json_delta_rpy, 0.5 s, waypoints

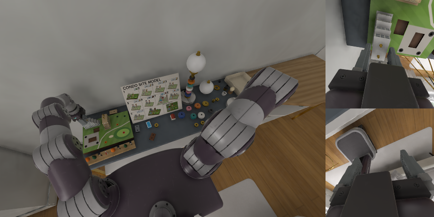R 139 -388 139, 1 -1 -100, -26 -97 1, 94. L 582 349 110, 0 0 -100, -100 0 0, 42. Base. Camera 9 -24 874, 52 -19 -83, -34 -94 0

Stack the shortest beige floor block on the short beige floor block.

{"right": {"position": {"x": 0.2, "y": -0.9, "z": -0.2}, "rotation": {"roll": 0.1, "pitch": 0.4, "yaw": 0.0}}, "left": {"position": {"x": 26.8, "y": -73.4, "z": 30.0}, "rotation": {"roll": -5.1, "pitch": 0.0, "yaw": 34.0}, "grip": 0.70}}
